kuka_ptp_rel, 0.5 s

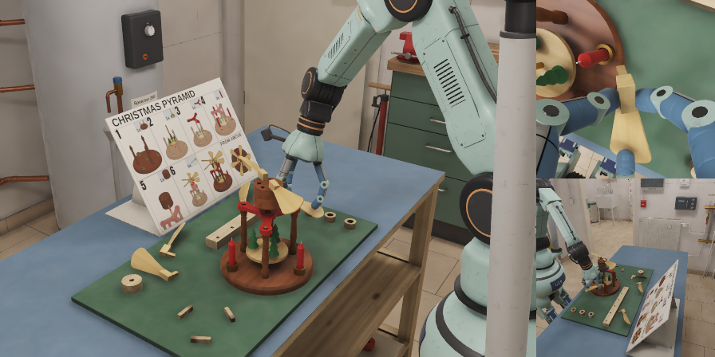R joints 22 23 109 30 45 58, 446 -97 126, 11 29 -95, -18 -93 -31, 42, tips 0 -13 147, 12 9 147, -52 30 147. Torso joints 274. Base. Camera -161 903 738, 50 -75 -44, -83 -56 2

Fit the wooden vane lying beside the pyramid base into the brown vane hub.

PTP_REL {A1 -12.22, A2 -18.18, A3 6.22, A4 -24.83, A5 -0.20, A6 -10.08}
GRIP(27.8)
